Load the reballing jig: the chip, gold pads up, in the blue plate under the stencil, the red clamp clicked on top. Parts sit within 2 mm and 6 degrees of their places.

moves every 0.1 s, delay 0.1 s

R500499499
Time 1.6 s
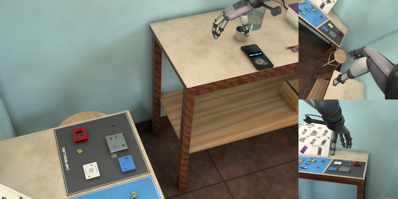C544 R564672499500600500400500494081t513490603i518589604m503590605r489590602e598600436

B503498503
B511492509
B522483518
B534475527
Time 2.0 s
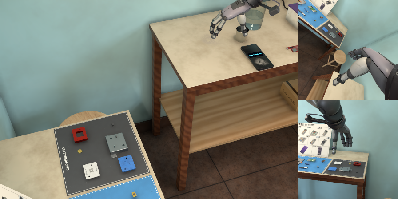C544 R558671499499600500400499492081t513490603i518589604m503590605r489590602e592600438

B543468535
B549464541
B553462544
B554462544
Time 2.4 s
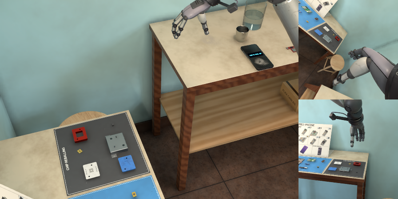C544 R523672501500600500402500481081t513490603i518589604m503590605r489590602e565600443

B551464542
B545467538
B538472532
B529479524
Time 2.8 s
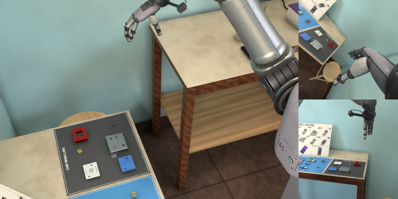C544 R489672498500600500405500470081t513490603i518589604m503590605r489590602e538599445

B518487515
hold
hold
hold
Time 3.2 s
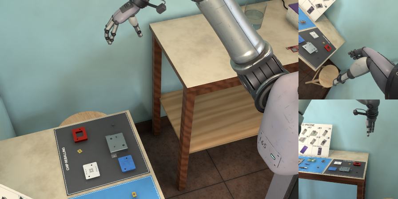C544 R481672497500600500405500468081t513490603i518589604m503590605r489590602e532599445

hold
hold
hold
hold
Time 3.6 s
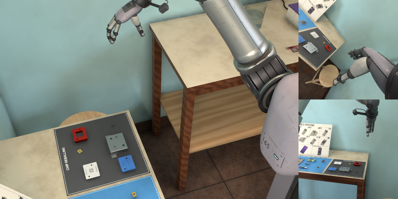C544 R482672497500600500405500468081t513490603i518589604m503590605r489590602e532600445

hold
hold
hold
hold
hold
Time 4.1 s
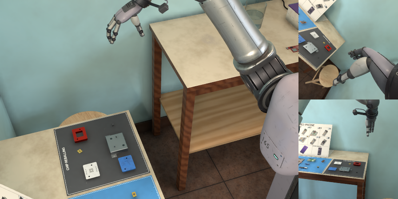C544 R482672497500600500405500468081t513490603i518589604m503590605r489590602e532600445

Ri501500500r500489501
Rm501500500r500467495
Ri502500500m502500500r501449473
Rr502457459
Rr502479460
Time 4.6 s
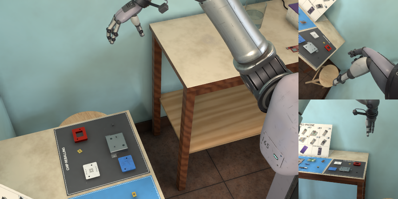C544 R482672497500600500405500468081t513490603i519589604m505590605r490545587e532600445

hold
Rr500500492
Rt500501501i500497501m500498500r500500498
R500507490t500510501i500487501m500490500r500500499
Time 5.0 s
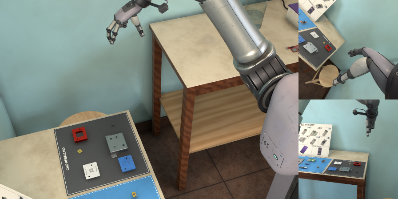C544 R482672497500600500405500468081t513489603i520589604m505590605r492534556e532600445

R500518477t500513501i500486501m500488500
R500530463t500512501i500489500m500488500
R500537454i500497500m500489500
R500542449t500503499i500496500m500495500
